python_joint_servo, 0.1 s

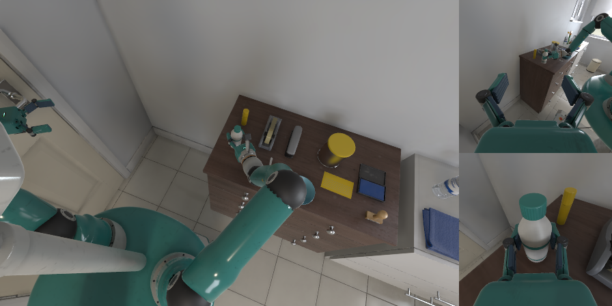R joints 14 53 109 123 50 0, 628 -115 64, 73 62 -29, 65 -76 0, 46. L joints 69 17 107 58 100 40, 344 415 275, 61 -79 -7, -78 -62 8, 96. Torso joints 529. Camera 133 -236 891, 44 12 -89, 36 -93 5
right.servo_j([0.242, 0.924, 1.908, 2.148, 0.872, -0.007])
right.gripper.move(0.046)
left.servo_j([1.200, 0.298, 1.869, 1.004, 1.752, 0.691])
left.gripper.move(0.096)
torso.move(0.529)

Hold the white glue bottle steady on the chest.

right.servo_j([0.241, 0.922, 1.911, 2.149, 0.871, -0.007])
right.gripper.move(0.036)
